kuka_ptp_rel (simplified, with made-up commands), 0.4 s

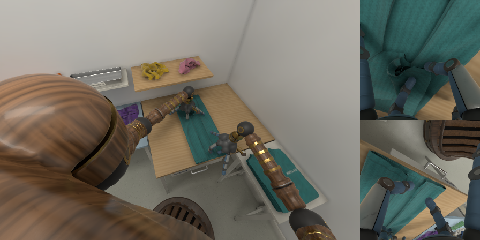R joints 28 38 -79 94 58 -93 -74, 544 65 860, -22 27 -94, -62 70 35, 44, tips 0 -32 179, 144 0 159, 0 32 179, -146 0 158. L joints 49 41 -63 71 32 -88 43, 745 424 804, 7 5 -100, -83 -56 -8, 37, tips 0 28 179, 146 0 158, 0 -28 179, -146 0 158. Torso joints 461. Base. Head 35 52. Camera 99 45 1698, 50 35 -79, 57 -82 0

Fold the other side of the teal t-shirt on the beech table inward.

R: GRIP(43.9)
L: PTP_REL {A1 0.08, A2 -0.18, A3 -0.07, A4 0.08, A5 -0.13, A6 0.07, A7 0.02}
L: GRIP(10.3)
L: SET_thumb({thumb_x 0.0, thumb_y -12.8, thumb_z -5.5})
L: SET_index({index_x -8.8, index_y 0.0, index_z 7.5})
L: SET_middle({middle_x 0.1, middle_y 19.4, middle_z -8.5})
L: SET_ring({ring_x 8.0, ring_y 0.0, ring_z 6.9})
